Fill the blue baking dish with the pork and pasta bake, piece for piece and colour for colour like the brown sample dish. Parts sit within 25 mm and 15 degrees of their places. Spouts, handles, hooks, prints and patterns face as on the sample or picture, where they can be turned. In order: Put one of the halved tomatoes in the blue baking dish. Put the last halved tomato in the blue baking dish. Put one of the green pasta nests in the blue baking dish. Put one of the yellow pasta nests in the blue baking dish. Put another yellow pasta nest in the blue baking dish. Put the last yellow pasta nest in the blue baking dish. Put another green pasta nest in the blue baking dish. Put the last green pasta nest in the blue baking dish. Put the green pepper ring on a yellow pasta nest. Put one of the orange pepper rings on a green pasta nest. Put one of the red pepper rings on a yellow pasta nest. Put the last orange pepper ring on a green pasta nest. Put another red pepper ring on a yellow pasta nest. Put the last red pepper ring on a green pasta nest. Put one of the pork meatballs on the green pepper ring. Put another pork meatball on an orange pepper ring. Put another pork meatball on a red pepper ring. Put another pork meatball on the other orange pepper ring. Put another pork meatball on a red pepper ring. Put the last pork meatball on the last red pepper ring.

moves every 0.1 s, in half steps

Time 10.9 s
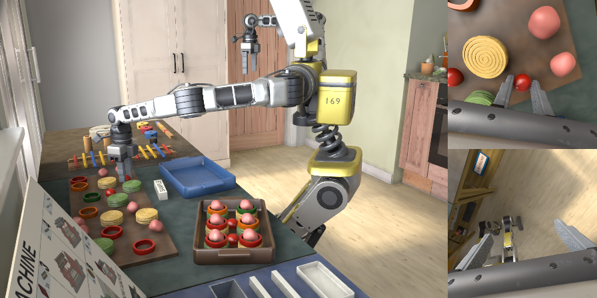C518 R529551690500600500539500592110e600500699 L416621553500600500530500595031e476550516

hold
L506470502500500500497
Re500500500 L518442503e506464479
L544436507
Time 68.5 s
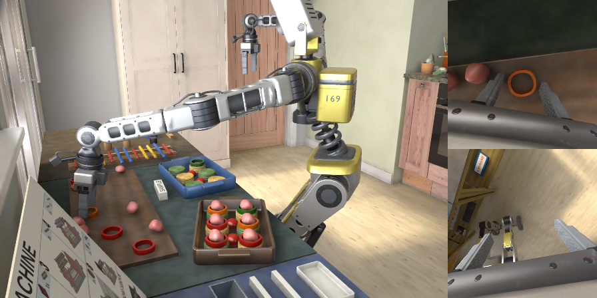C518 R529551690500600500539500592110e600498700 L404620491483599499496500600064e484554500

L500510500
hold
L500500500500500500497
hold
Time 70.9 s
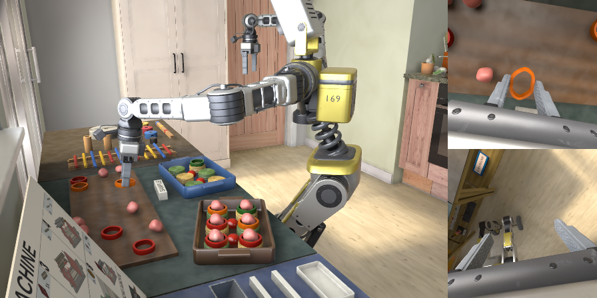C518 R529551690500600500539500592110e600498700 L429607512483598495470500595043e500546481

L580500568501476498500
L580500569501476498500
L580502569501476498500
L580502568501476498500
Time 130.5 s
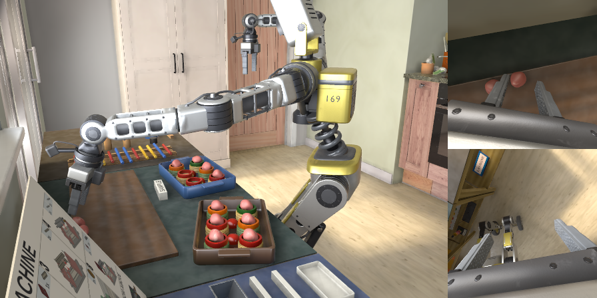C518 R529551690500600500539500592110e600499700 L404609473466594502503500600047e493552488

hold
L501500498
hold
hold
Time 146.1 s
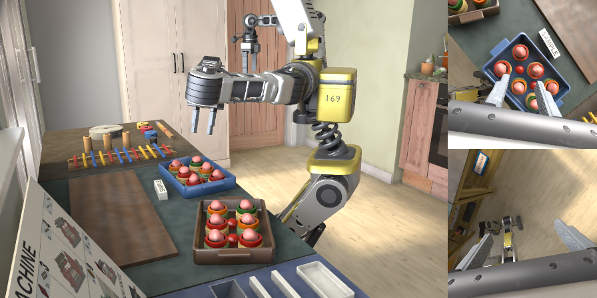C518 R529551690500600500539500592110e600498700 L481582551484594470411500546047e486537496

done
